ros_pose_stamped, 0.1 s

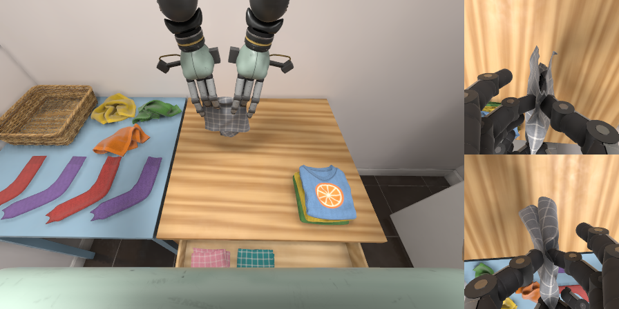R 567 -29 1100, 0 17 -98, -100 1 1, 1, tips 0 -6 143, 23 45 154, 0 12 146, -23 39 153. L 565 63 1100, -1 -17 -99, 100 1 -1, 1, tips 0 7 143, 23 -39 153, 0 -11 145, -23 -25 147. Base. Head 0 54. Camera 129 0 1445, 58 0 -82, 0 -100 0
right_pose: {position: {x: 0.5672, y: -0.0289, z: 1.0995}, orientation: {x: -0.701, y: 0.707, z: 0.064, w: 0.060}}
right_gripper: {position: 0.0008}
right_thumb: {thumb_x: 0.0000, thumb_y: -0.0065, thumb_z: 0.1431}
right_index: {index_x: 0.0230, index_y: 0.0445, index_z: 0.1537}
right_middle: {middle_x: 0.0000, middle_y: 0.0121, middle_z: 0.1461}
right_ring: {ring_x: -0.0230, ring_y: 0.0392, ring_z: 0.1528}
left_pose: {position: {x: 0.5654, y: 0.0633, z: 1.0997}, orientation: {x: 0.702, y: 0.707, z: -0.063, w: 0.057}}
left_gripper: {position: 0.0008}
left_thumb: {thumb_x: 0.0000, thumb_y: 0.0070, thumb_z: 0.1434}
left_index: {index_x: 0.0230, index_y: -0.0391, index_z: 0.1528}
left_middle: {middle_x: 0.0000, middle_y: -0.0115, middle_z: 0.1452}
left_ring: {ring_x: -0.0230, ring_y: -0.0251, ring_z: 0.1467}
base: {forward: 0.0000, left: 0.0000, turn_left: 0.000}
head: {pan: 0.001, tilt: 0.950}

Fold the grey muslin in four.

right_pose: {position: {x: 0.5673, y: -0.0292, z: 1.0992}, orientation: {x: -0.701, y: 0.708, z: 0.063, w: 0.061}}
right_gripper: {position: 0.0000}
right_thumb: {thumb_x: 0.0000, thumb_y: -0.0020, thumb_z: 0.1409}
right_index: {index_x: 0.0230, index_y: 0.0448, index_z: 0.1538}
right_middle: {middle_x: 0.0000, middle_y: 0.0059, middle_z: 0.1439}
right_ring: {ring_x: -0.0230, ring_y: 0.0388, ring_z: 0.1528}
left_pose: {position: {x: 0.5652, y: 0.0631, z: 1.0994}, orientation: {x: 0.702, y: 0.707, z: -0.062, w: 0.058}}
left_gripper: {position: 0.0001}
left_thumb: {thumb_x: 0.0000, thumb_y: 0.0020, thumb_z: 0.1409}
left_index: {index_x: 0.0230, index_y: -0.0393, index_z: 0.1528}
left_middle: {middle_x: 0.0000, middle_y: -0.0047, middle_z: 0.1428}
left_ring: {ring_x: -0.0230, ring_y: -0.0247, ring_z: 0.1467}
head: {pan: 0.003, tilt: 0.950}
